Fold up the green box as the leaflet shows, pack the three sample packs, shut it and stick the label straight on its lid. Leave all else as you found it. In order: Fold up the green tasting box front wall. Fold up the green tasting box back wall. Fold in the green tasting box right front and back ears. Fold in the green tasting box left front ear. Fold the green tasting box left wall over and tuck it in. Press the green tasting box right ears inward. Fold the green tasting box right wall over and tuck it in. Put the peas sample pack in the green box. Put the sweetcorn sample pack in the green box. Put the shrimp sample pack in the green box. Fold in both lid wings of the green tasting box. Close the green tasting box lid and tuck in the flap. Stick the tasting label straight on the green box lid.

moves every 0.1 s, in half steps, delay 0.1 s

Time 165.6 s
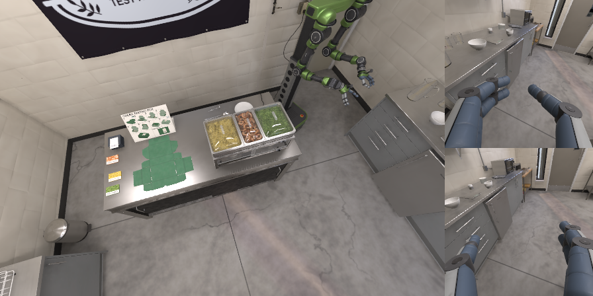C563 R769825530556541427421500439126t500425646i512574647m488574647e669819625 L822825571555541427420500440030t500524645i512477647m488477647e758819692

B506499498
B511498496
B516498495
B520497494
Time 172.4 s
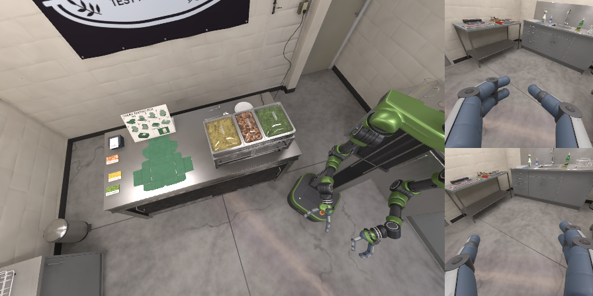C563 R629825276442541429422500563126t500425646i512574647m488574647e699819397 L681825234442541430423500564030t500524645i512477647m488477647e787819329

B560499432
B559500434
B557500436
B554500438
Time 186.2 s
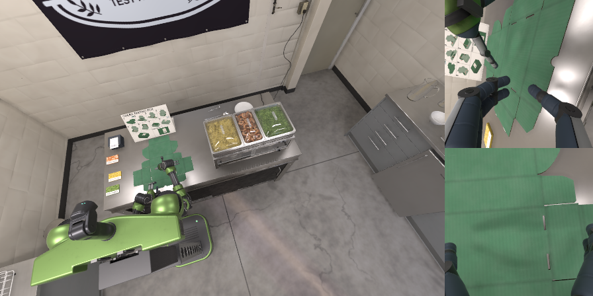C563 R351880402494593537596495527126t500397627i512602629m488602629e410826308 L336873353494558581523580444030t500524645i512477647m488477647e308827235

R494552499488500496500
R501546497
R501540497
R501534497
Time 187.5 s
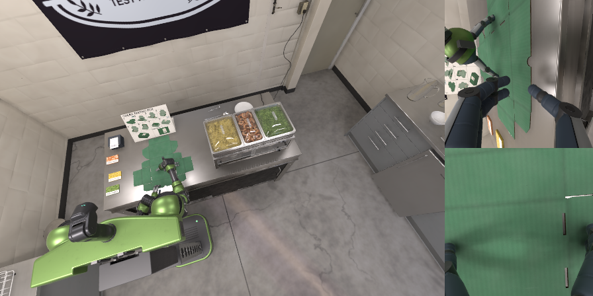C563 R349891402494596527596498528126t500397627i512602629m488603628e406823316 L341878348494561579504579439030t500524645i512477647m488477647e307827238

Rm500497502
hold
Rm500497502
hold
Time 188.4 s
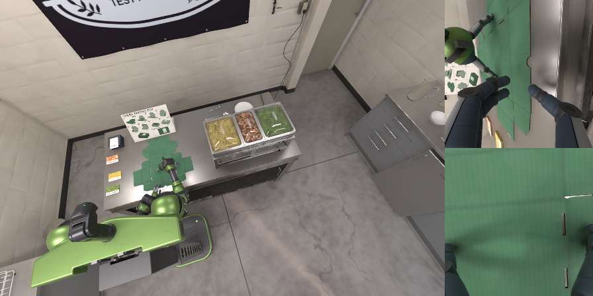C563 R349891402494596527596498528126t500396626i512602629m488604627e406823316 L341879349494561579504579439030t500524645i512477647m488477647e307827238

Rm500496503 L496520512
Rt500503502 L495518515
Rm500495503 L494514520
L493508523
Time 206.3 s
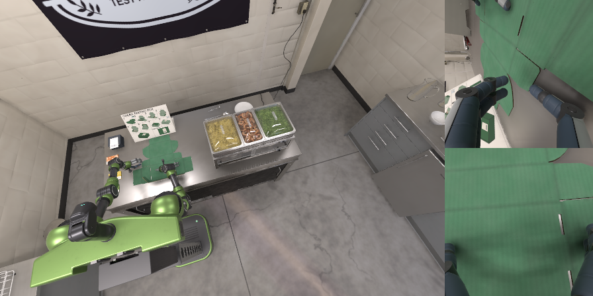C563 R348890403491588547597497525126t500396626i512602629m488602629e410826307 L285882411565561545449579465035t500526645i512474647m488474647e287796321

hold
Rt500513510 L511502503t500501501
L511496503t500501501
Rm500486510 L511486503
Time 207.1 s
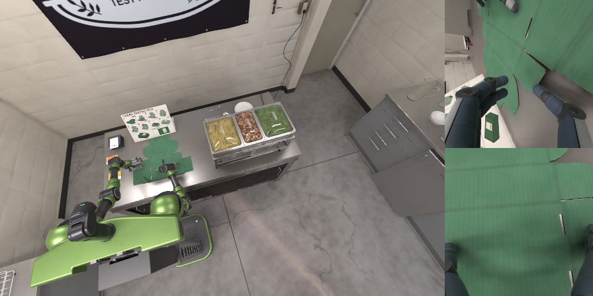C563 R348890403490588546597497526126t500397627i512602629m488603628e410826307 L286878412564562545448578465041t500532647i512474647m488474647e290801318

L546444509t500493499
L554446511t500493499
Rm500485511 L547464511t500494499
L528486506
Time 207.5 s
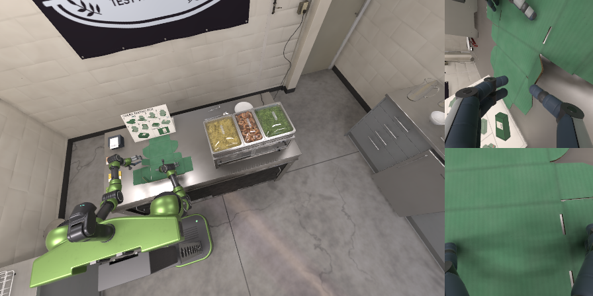C563 R348890403490588547597497526126t500398627i512602629m488603628e410826307 L292868413564562545448578465033t500525645i512474647m488474647e293805315

Rm500484511 L490508499
Rt500511508 L461524491t500502501
L448540488t500503501
L448554488t500503501
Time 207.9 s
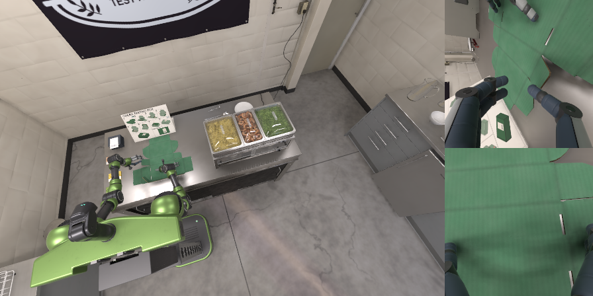C563 R348890403490588547597497526126t500398627i512602629m488603628e410826307 L290869412565562544449579465032t500524645i512474647m488474647e293805315

L457564491t500503501
Rt500510508m500484511 L471568495t500502500
L485550498
L493528500
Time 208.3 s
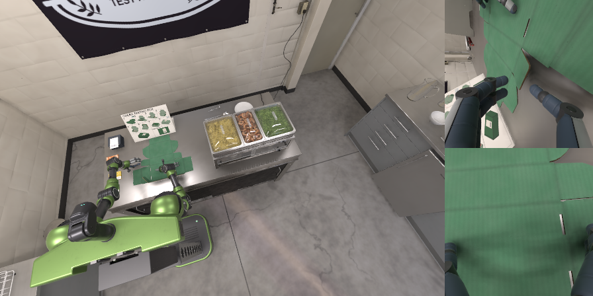C563 R348890403490588547597497526126t500397627i512602629m488603628e410826307 L284880411566561544450579466035t500527646i512474647m488474647e288800318

hold
Rm500484511
hold
Rm500484511
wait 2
L502502499
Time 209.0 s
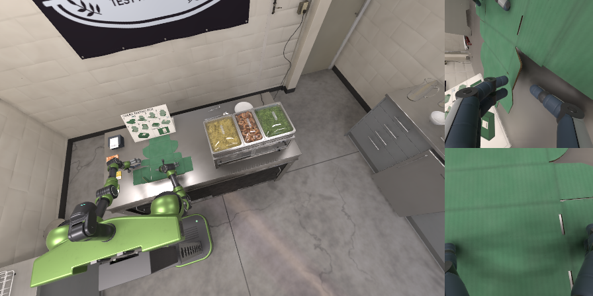C563 R348890403491588547597497525126t500397626i512602629m488602628e410826307 L283882411565561545449579465036t500527645i512474647m488474647e287796321

hold
hold
Rt500512509
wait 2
L489488497t500499500i500502500m500502500
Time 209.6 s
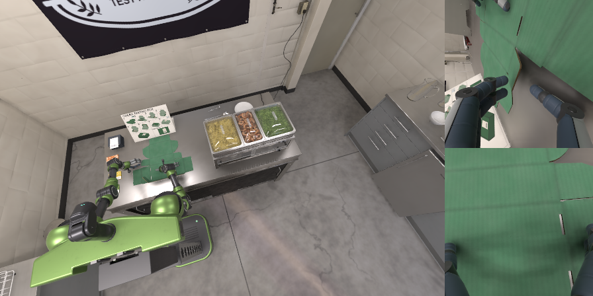C563 R348890403490588547597497525126t500397627i512602629m488603628e410826307 L283882410565561545449579465036t500527645i512474647m488474647e287797320

L478478488500502500500t500494499i500506499m500506499
Rm500483511 L462480450500516500500t500498499i500502499m500502499
L452488407499530498500t500492498i500506498m500506498
L446496376499540498500t500501501i500499500m500499500
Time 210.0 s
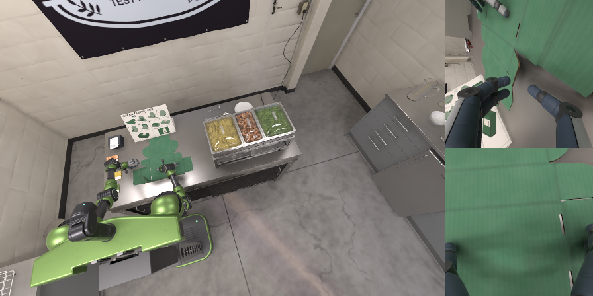C563 R348890403490588547597497525126t500397627i512602629m488602628e410826307 L279879406567562542448579468029t500523645i512478646m488478646e286800317

L451498363499542498500t500501501
L457498369500538500500
L464500386501534502500
L479508424
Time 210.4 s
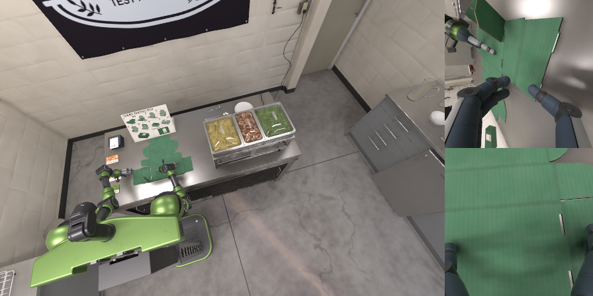C563 R348890403490588547597497525126t500397627i512602629m488602628e410826307 L271878383575561525442579480029t500524645i512477646m488477646e285810304

L494514464500512500500
L504520491
Rt500511508 L507520503
L510520505
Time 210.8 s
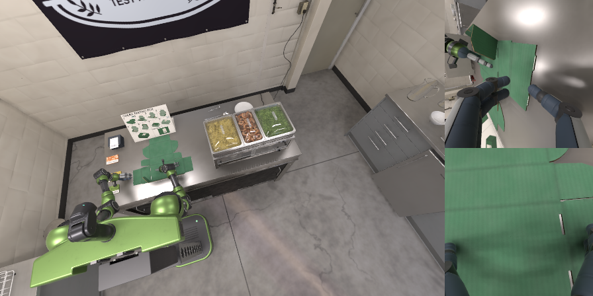C563 R348890403490588547597497525126t500397627i512602629m488602628e410826307 L269880376576561520440579485030t500524645i512477646m488477646e285813298

L513520506
Rm500484511 L516514507
Rt500510508 L519508507
L520504506
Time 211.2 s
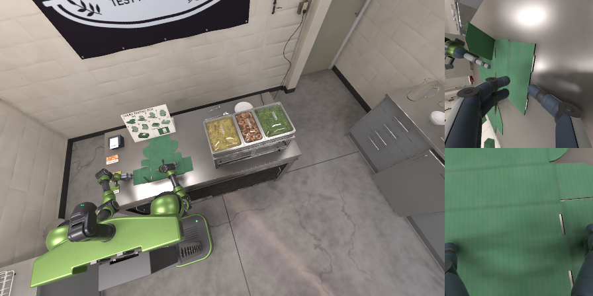C563 R348890403490588547597497525126t500397627i512602629m488602628e410826307 L271883376576561520440579485029t500523645i512477646m488477646e285813299

L522502505
L517502504t500502501
L512502504t500502501
L512498504
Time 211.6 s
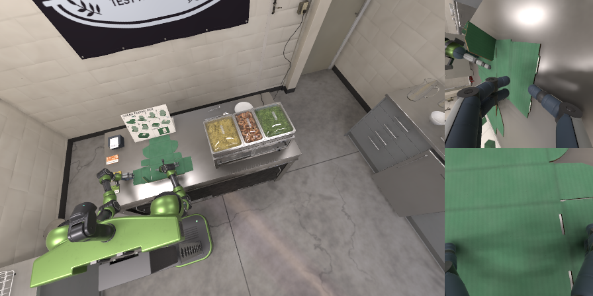C563 R348890403490588547597497525126t500397626i512602629m488603628e410826307 L273883377576562520440578485030t500524645i512477646m488477646e287814299

L514492503
L515486505
L515480505
L517472504t500495499
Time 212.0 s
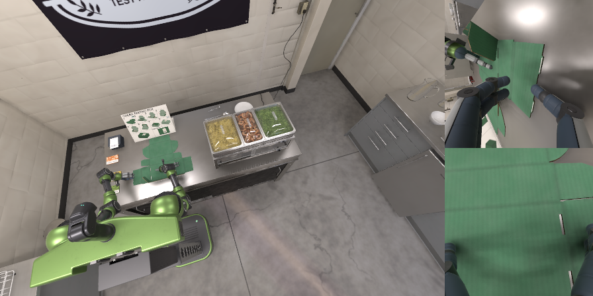C563 R348890403491588547597497525126t500397626i512602629m488603628e410826307 L274881377576562520440578485035t500529646i512477646m488477646e288814298

L520464506t500493499
Rm500483512 L528458506t500491499
L534456509t500489499
L542458511t500488498
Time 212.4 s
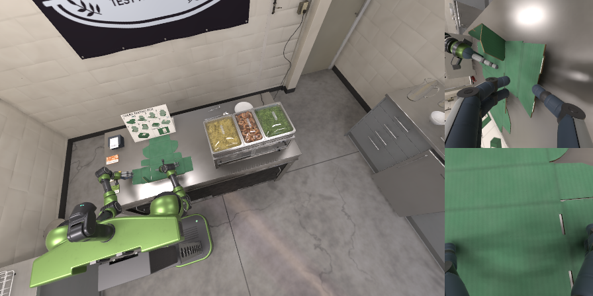C563 R348890403490588547597497525126t500397627i512602629m488603628e410826307 L275874377575563520439578485036t500530646i512477646m488477646e289815297

L548466513t500488498
L542480511
Rt500511509 L526492508
L496498500t500502501
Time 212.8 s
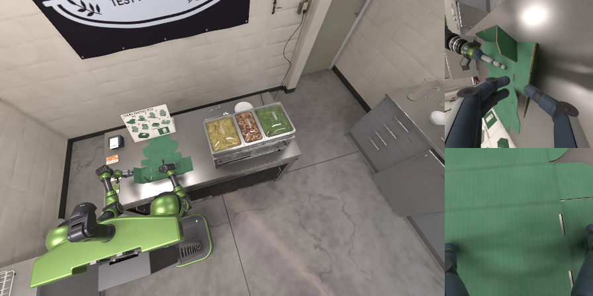C563 R348890403490588547597497525126t500397626i512602629m488603628e410826307 L281868379575563520439578485022t500516643i512477646m488477646e292817296

L472500494t500504502
L454504491t500506501
L451510497t500505501
Rt500512510 L469516538505494497500t500504500
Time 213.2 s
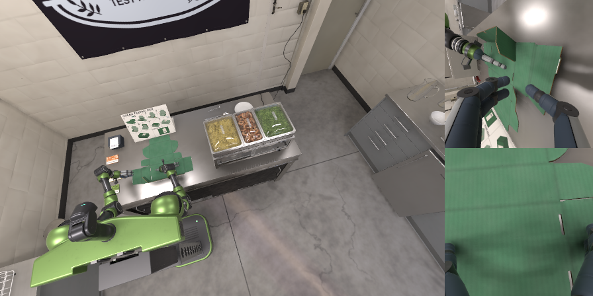C563 R348890403491588547597497525126t500396626i512602629m488602628e410826307 L276869378576561520440579485026t500520645i512477646m488477646e290816296

L494518586512486493500t500503500
L514516621518480491500
Rt500513510 L525518632521476492500
L534528620523472491500
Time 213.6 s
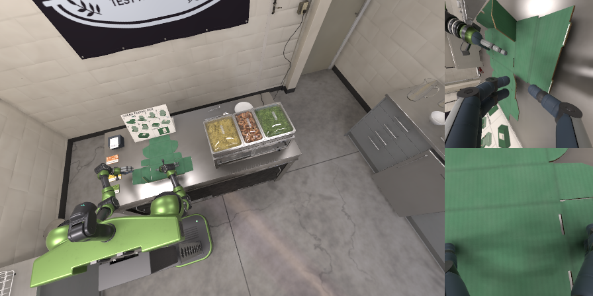C563 R348890403491588547597497525126t500396626i512602629m488602628e410826307 L275871391577556530445582486030t500524645i512477646m488477646e286810304

L541538597520470490500
L532532560514476492500
Rm500482512 L519518531
hold
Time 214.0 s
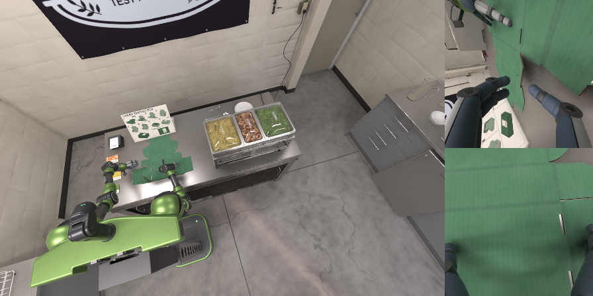C563 R348890403490588547597497525126t500397626i512602629m488603628e410826307 L280876406574549546451586487030t500524645i512477646m488477646e285804312

hold
hold
Rt500513510 L515506509500500507500t500497500i500503500m500503500
L530510519497500514500t500496500i500504500m500504500
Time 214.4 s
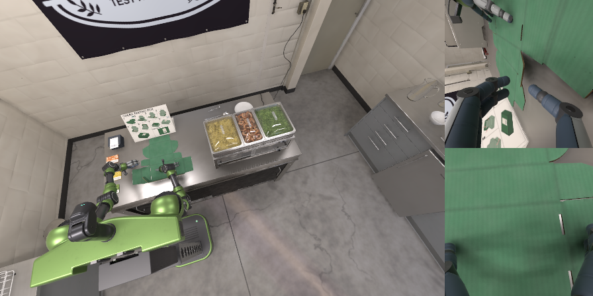C563 R348890403491588547597497525126t500397626i512602629m488602628e410826307 L280876407574548547452587487030t500524645i512477646m488477646e285804312

L542514526496500517500
L545514526495500519500t500496500i500504500m500504500
L545516526495500519500t500496500i500504500m500504500
L541516524495500519500t500496500i500504500m500504500
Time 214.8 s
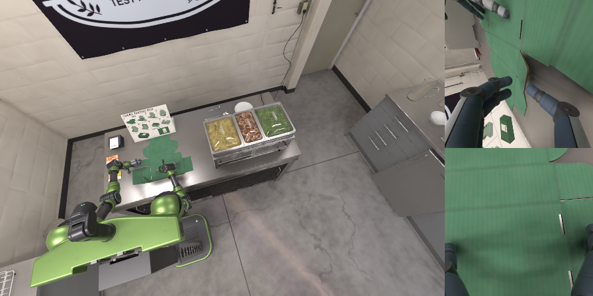C563 R348890403491588547597497525126t500397626i512602629m488602628e410826307 L287879411569556546443581486021t500520645i512481646m488481646e290805313

L529510517t500501500i500504500m500504500
L516506511497500507500i500504500m500504500
Li500504500m500504500
Li500504500m500504500
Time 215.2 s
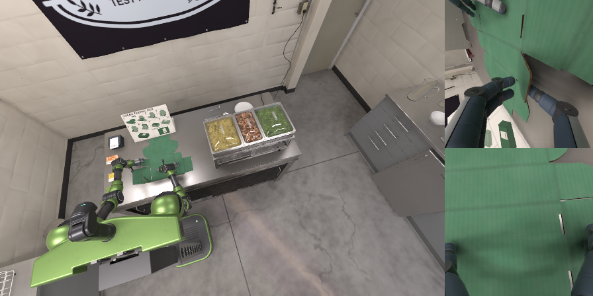C563 R348890403491588547597497525126t500397626i512602629m488602628e410826307 L291880414565562545438577484017t500520645i512486646m488486646e294805315

Li500504500m500504500
L500500500503502501500i500504500m500504500
L502492492513512506500i500504500m500504500
L505482481523522511500i500504500m500504500
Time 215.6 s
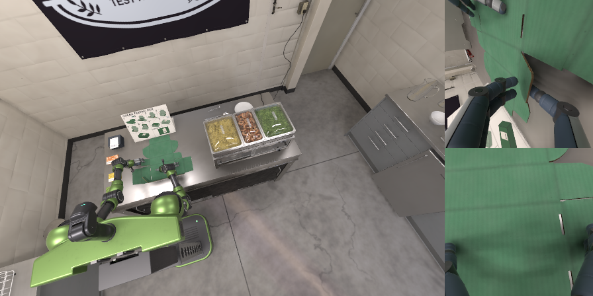C563 R348890403491588547597497525126t500397626i512602629m488602628e410826307 L291880414565562545438577485013t500520645i512490646m488490646e294805315

L509476473530528519500i500504500m500504500
L513472468530528529500i500499500m500499500
L520474469521520538500t500494498i500503498m500503498
L526476470514508545500t500486495i500509496m500509496
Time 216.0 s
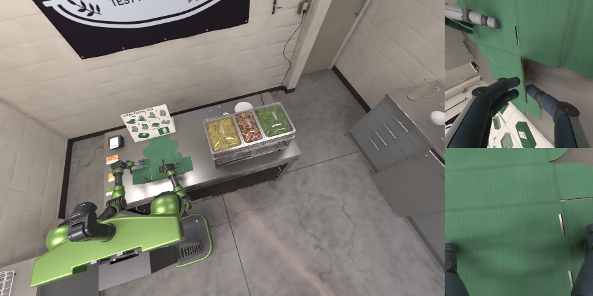C563 R348890403491588547597497525126t500397626i512602629m488602628e410826307 L293876409564563545428569507010t500520645i512493646m488493646e297813305

Rt500514510 L532478471510498550500t500478490i500515492m500515492
L534482472507492552500t500481491i500515493m500514493
L536486471504486552500t500483492i500517491m500511495
Rt500513510 L537490468501482551500
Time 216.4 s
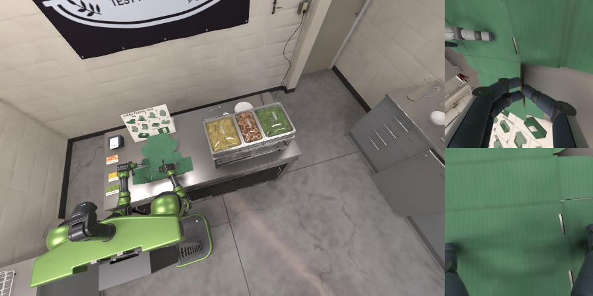C563 R348890403490588546597497526126t500398627i512602629m488602628e410826307 L297873404543576549411544509000t500513642i512496645m488500643e306821293

L537494465496476550500
L539500464491472546500t500483492
Rt500513510 L541506468486468542500t500482492i500515492
L540510470480466536500
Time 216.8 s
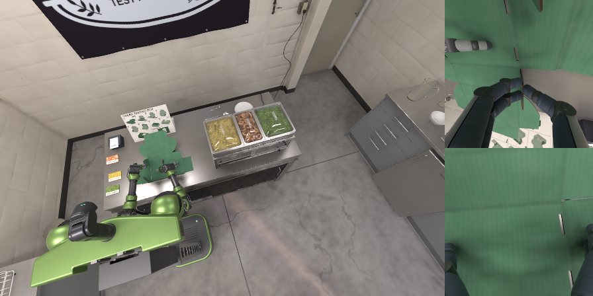C563 R348890403490588547597497526126t500397627i512602629m488602628e410826307 L303872399513585551402518496000t500514643i512498644m488500643e314824286

L538514474472462527500
L534518479466462517500
L530524479465464508500t500481491i500511494m500512494
L524530478468470501500
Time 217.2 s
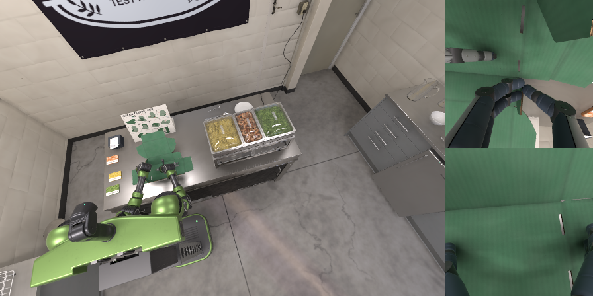C563 R348890403490588547597497526126t500397627i512602629m488602628e410826307 L308874395491592539403501474000t500514643i512501643m488499644e319822292

L516534481477480498500i500507497m500513493
L508536486
Rm500483512 L504538491
L500538496m500516492
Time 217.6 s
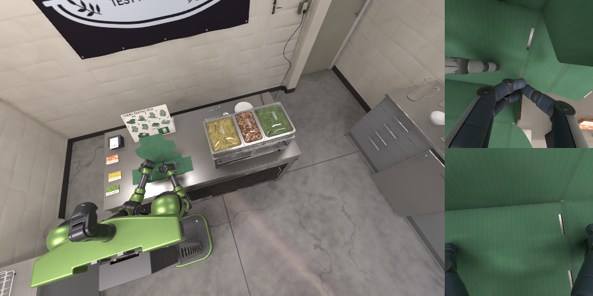C563 R348890403490588547597497526126t500397626i512602629m488602629e410826307 L311877392487595528406498465000t500512643i512505642m488497644e322818299

L499532498496498498500t500486493i500505497m500519491
hold
L495518503
hold
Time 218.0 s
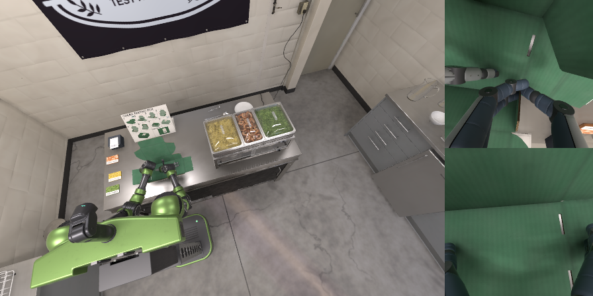C563 R348890403490588547597497526126t500397627i512602629m488602629e410826307 L312880391487595527407498464000t500510642i512507641m488496644e322818298

hold
hold
L487500506509510499500
L478486506520522497500t500487495m500520490
L466482509529530489500
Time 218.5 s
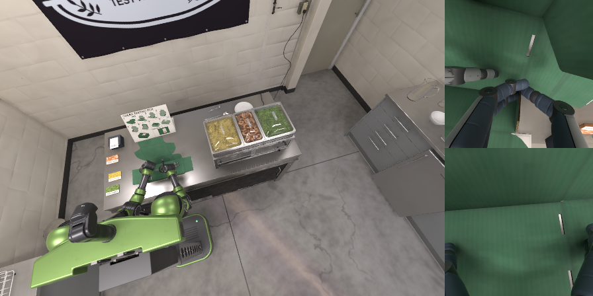C563 R348890403490588547597497526126t500397627i512602629m488602628e410826307 L312880391488595528406498466000t500510642i512507641m488496644e322819297

L458484512530534479500m500521489
L453488515529536470500i500505498m500523488
Rt500514510 L452492518525534464500
L453496520518532456500m500524486
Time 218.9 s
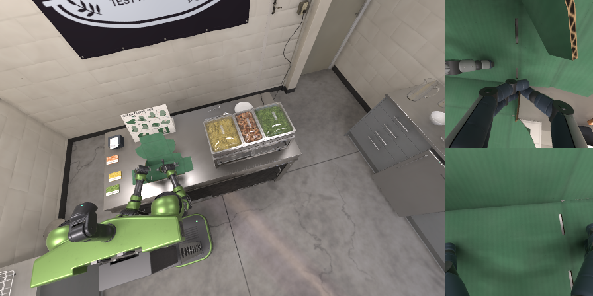C563 R348890403490588547597497526126t500397627i512602629m488602628e410826307 L306876393503590544402511485000t500510642i512508640m488495646e317824285

L454500524514528451500
L455506526510524447500
L457508526506520449500i500505498m500525485
Rt500512509 L469506519503512463500
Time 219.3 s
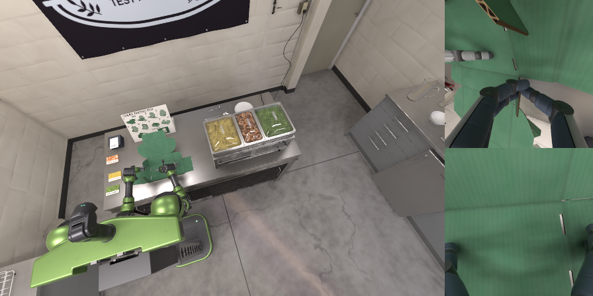C563 R348890403490588547597498526126t500398627i512602629m488603628e410826307 L299875396534580549407537504000t500510643i512508640m488495646e310825284

L484504512502506480500
Rm500481513
Rt500512509
Rt500511509 L501502502
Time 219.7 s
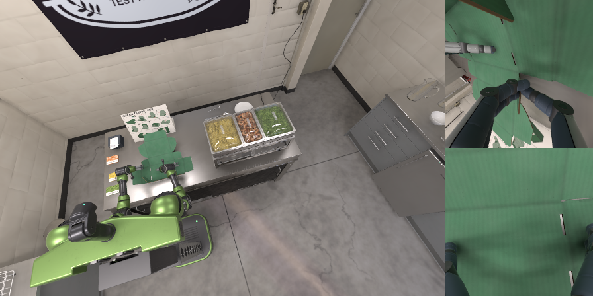C563 R348890403490588546597497526126t500398627i512602629m488603628e410826307 L296876398550573547415552510000t500511643i512509640m488496646e306823287

hold
Lt500493497i500502498m500513493
Lt500499500i500500501m500501500
Lt500502500i500498500m500498500
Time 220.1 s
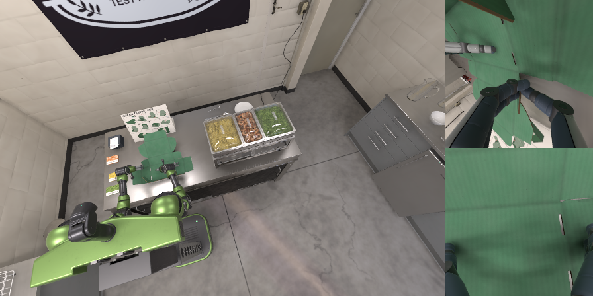C563 R348890403491588547597497526126t500396626i512602629m488602629e410826307 L296876398550573547415552510000t500511643i512509640m488496646e306823287

Lt500503500i500497501m500497500
Rt500514510 Lt500504500i500496500m500497499
Rt500514510 Lt500508501i500486503m500489500
Rt500514511 Lt500507502i500481504m500489500
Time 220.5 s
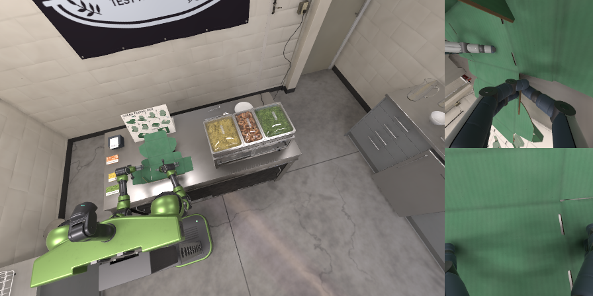C563 R348890403491588547597497525126t500396626i512602629m488602629e410826307 L296876398550573547415552510000t500513643i512507641m488493646e306823287

Lt500504502i500480505
Lt500500501i500486503
Lt500499501i500491502
hold
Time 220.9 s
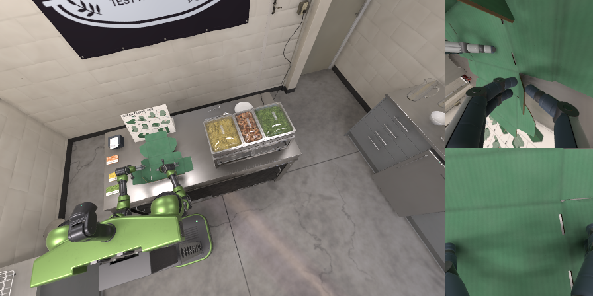C563 R348890403490588547597497526126t500397626i512602629m488602628e410826307 L296876398550573547415552510017t500519645i512487645m488483646e306823287

hold
L499500510499500498500
L499498522500500496500
L498496532499500494500
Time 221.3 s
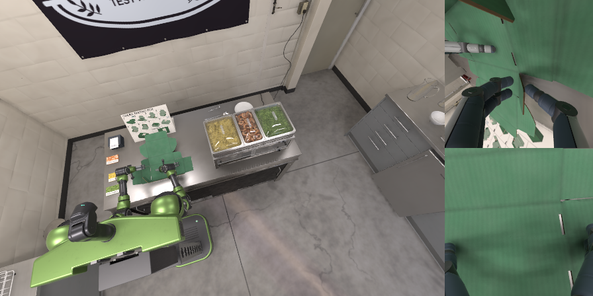C563 R348890403490588547597497526126t500397626i512602629m488602628e410826307 L296876398550573547415552510019t500519646i512483646m488482647e306823287

L497496537497500495500
L498496539497498495500
L499496540497498495500
L499496533499498494500t500501500
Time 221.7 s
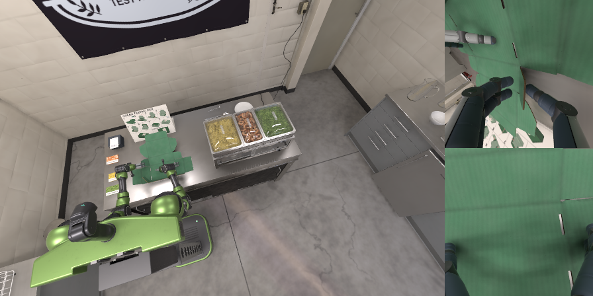C563 R348890403490588547597497526126t500397626i512602629m488602628e410826307 L295875404552571547417555509019t500519646i512483646m488482647e304820293

L499498522
L499500510499500498500
hold
hold
